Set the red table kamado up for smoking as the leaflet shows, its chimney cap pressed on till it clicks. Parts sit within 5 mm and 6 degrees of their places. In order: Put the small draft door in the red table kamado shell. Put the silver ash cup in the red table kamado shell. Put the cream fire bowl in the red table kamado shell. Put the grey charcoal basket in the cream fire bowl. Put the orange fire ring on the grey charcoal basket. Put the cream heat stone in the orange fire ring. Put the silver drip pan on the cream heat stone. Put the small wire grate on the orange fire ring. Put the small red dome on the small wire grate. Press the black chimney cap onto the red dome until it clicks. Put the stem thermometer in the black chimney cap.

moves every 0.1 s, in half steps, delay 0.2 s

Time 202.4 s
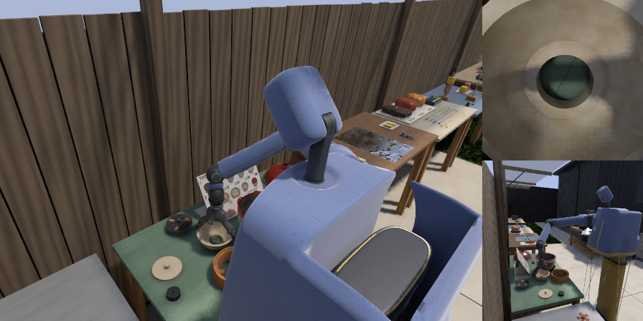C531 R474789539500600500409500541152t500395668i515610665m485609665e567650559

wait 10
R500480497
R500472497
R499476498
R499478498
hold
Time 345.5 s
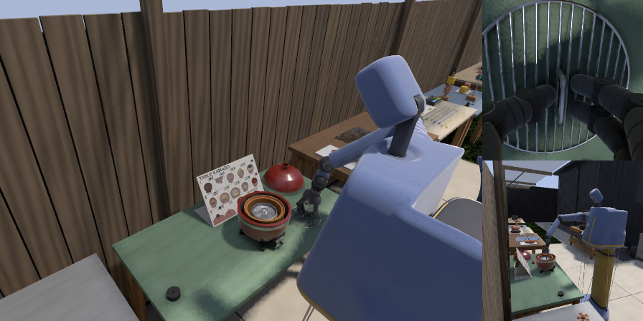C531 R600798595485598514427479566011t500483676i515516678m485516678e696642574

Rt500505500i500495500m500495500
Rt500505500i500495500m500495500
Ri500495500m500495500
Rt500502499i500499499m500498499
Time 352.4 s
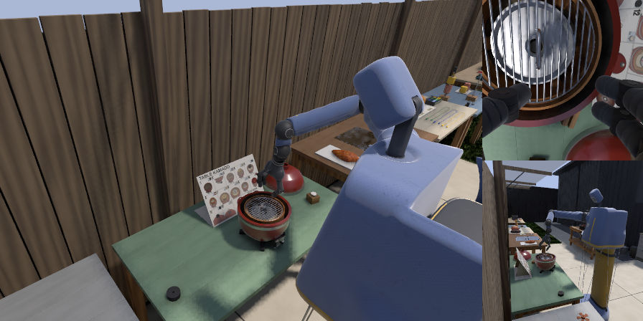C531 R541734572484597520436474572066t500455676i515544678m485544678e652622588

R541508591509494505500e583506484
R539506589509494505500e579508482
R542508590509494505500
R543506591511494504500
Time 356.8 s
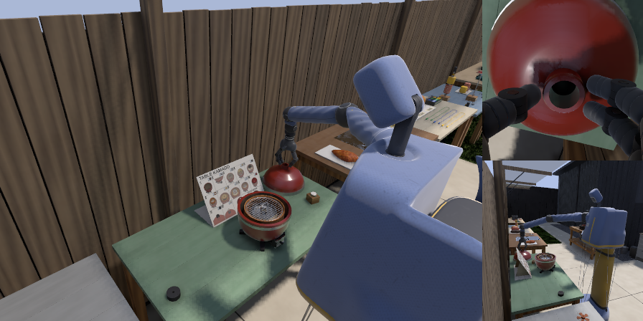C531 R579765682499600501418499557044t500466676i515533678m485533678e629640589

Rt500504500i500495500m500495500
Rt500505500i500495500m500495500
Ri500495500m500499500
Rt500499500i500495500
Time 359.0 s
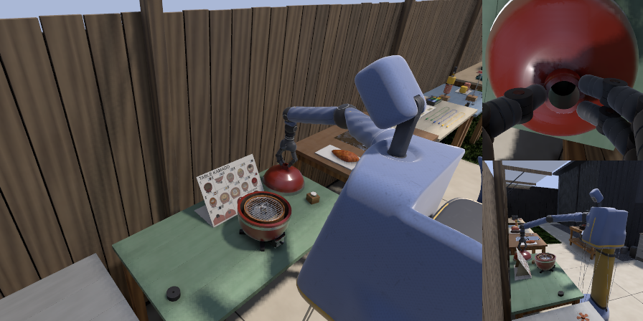C531 R579765682498600501418498557032t500472676i515526677m485527677e627642589

hold
hold
R502532493
R502534493
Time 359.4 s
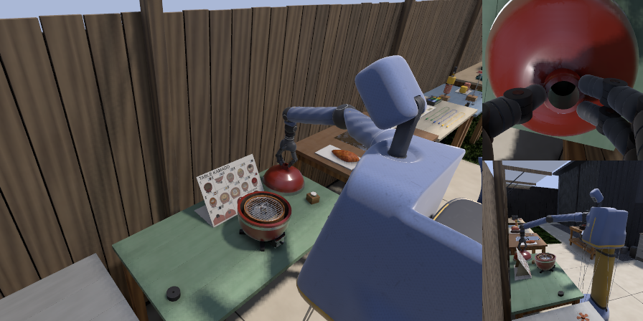C531 R579765682499600501418498557032t500471676i515526677m485527677e626642589

R502536493
hold
R501538494
hold
hold
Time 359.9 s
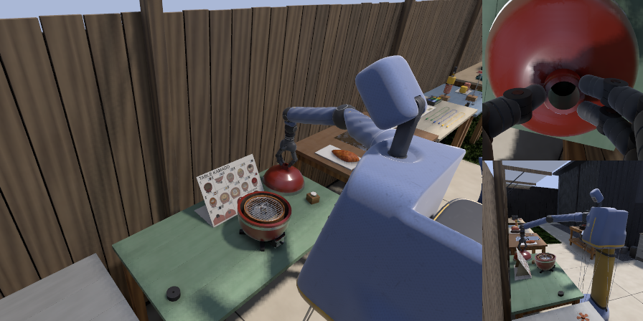C531 R579766682499600501418498557033t500471676i515526676m485527677e626643589

R503504495
Rt500511497i500495499m500494499
hold
Rt500512497i500493498m500491498
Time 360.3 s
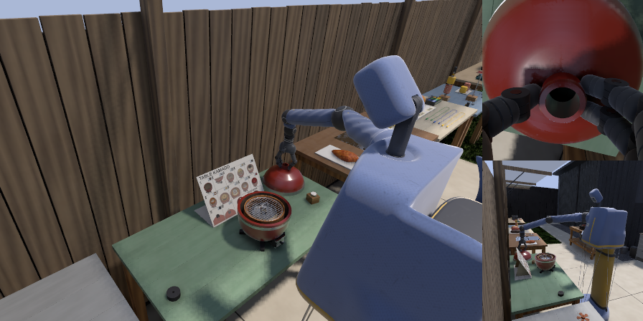C531 R578769682499600501418499557038t500468677i515528678m485529678e626644589

hold
R502502496t500513497i500491498m500490498
R502500496
R502498496t500515496i500490498m500489498
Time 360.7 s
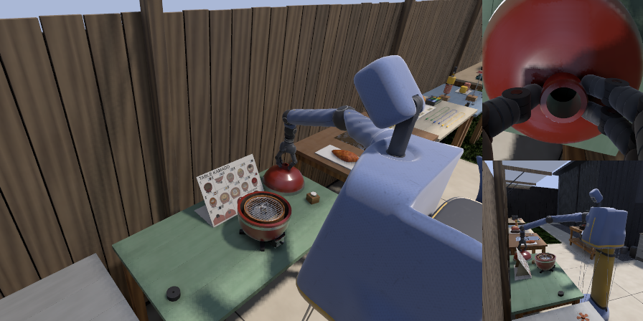C531 R578769682499600501418498557037t500468677i515528678m485529678e627644589

R502494496m500488498
R502492496
R502490496t500517495i500488497m500487496
R502488496
R502486496t500518494i500487496m500486495
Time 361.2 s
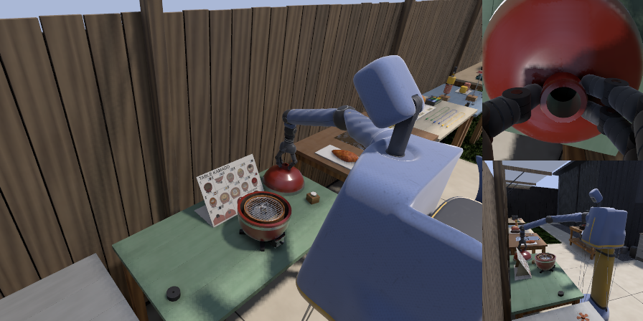C531 R578769682499600501418498557037t500469677i515528678m485529678e627644589

R501484494
R501482494t500520494i500486496m500485496
R500480497
R500478497t500521493i500485495m500483495
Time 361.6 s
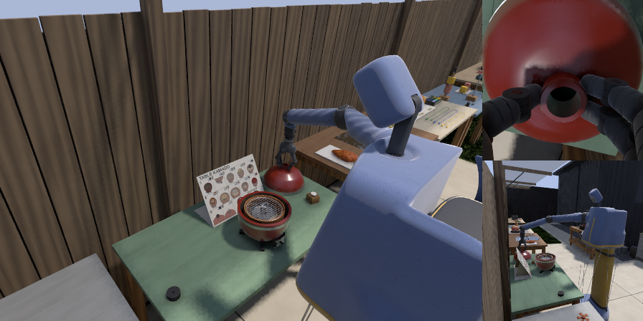C531 R578769682499600501418499557037t500469677i515528678m485529678e628643589

R501480494
Rt500522492i500483494m500482494
hold
Rt500524492i500482494m500480493
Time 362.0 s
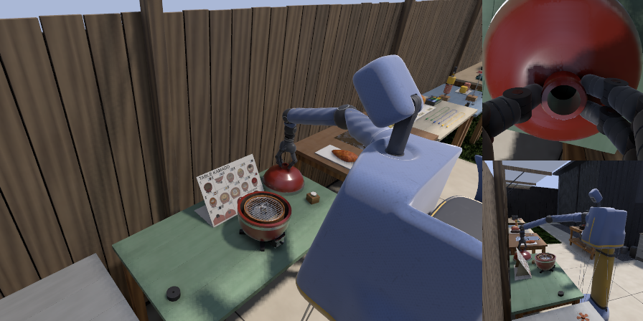C531 R578768682499600501418499557036t500469677i515528678m485529679e628642589

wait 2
R501486494
R501488494
R501490494
R501492494
R501494494
Rt500518494i500486495m500485495
R501494494t500506499i500495499m500495499
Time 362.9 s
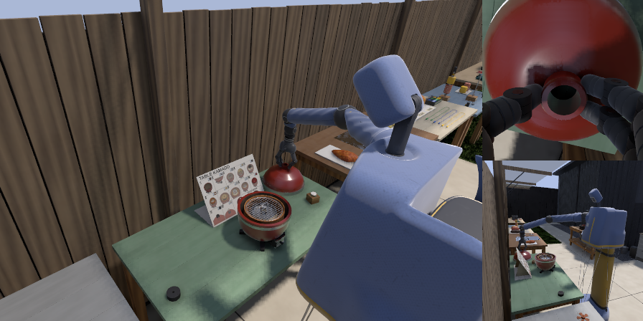C531 R578768682499600501418499557036t500469677i515528678m485529679e628643589

Rt500499500i500501500m500501500
Rt500498500i500502500m500502500
Rt500497500i500503500m500503500
Rt500496500i500504500m500504500
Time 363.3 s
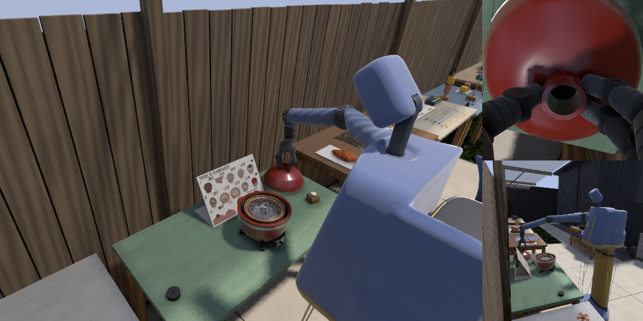C531 R578768682499600501418499557038t500468678i515529679m485530679e627643589

Rt500495499i500506499m500505499
Rt500497499i500504499m500503499
Rt500499499
Rt500501500
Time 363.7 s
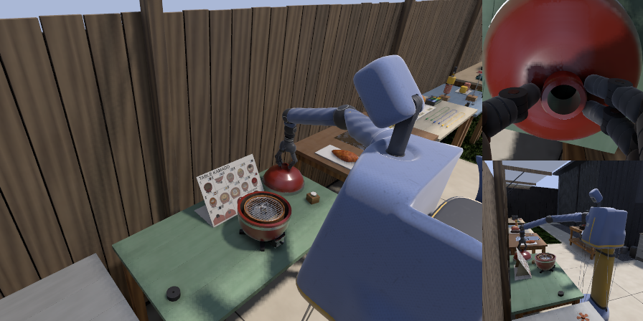C531 R578768682499600501418498557048t500463677i515534678m485534678e627643589

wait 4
R502496493
R504496492
hold
hold
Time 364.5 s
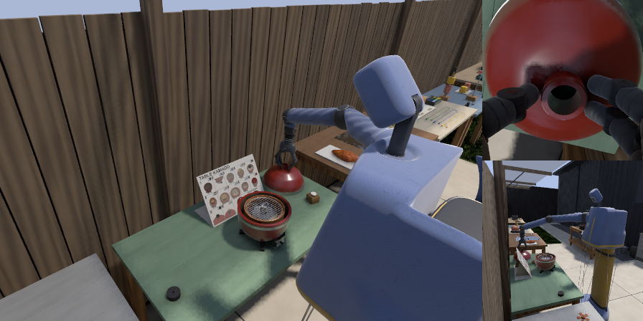C531 R578768682499600501418499557049t500463677i515535678m485535678e628643589

hold
R501500494500498497500t500502499i500499500m500499500
R499504496t500506499i500497500m500496500
R499502496t500505500i500496500m500495500
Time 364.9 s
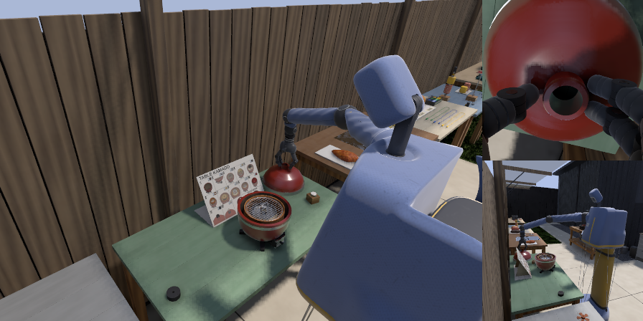C531 R579768682499600501418499557049t500464677i515535678m485535678e627643589

Rt500504500i500496500m500495500
Rt500504500i500496500m500501500
Rt500501500i500496500m500501500
Rt500503499i500498500m500497499
Rt500510497i500492498m500489497
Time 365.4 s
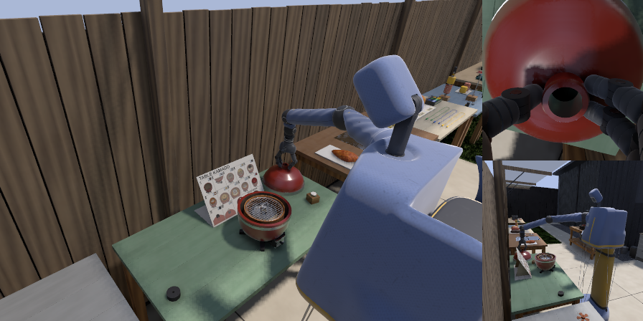C531 R579769682500600501417499556039t500470676i515531678m485532678e626644589

Rt500518494i500486496m500484496
Rt500521493i500484495m500483496
Ri500484496m500483496
Rt500515495i500488497m500487497
Rt500514496i500489497m500488497
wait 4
R501494494
R501492494
R501488494
R501486494t500515495
R501486494t500518494i500487496m500486496
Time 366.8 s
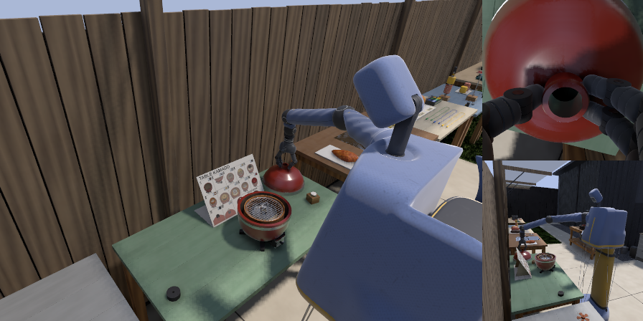C531 R579769682500600501417499556037t500471676i515530678m485531678e627643589

R501484494t500520493i500485496m500484496
R501480494t500521492m500483495
R501480494i500484495
R501480494
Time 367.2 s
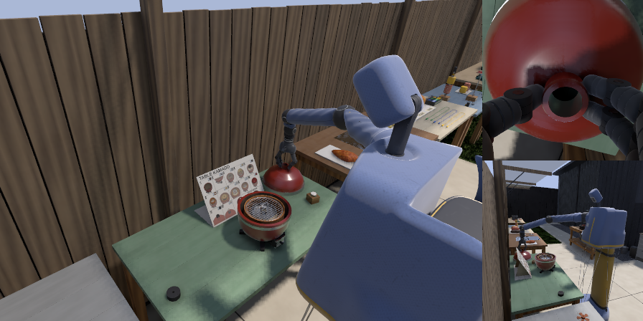C531 R579769682500600501417500556037t500471676i515530678m485531678e627643589

R501480494
R501480494
hold
hold
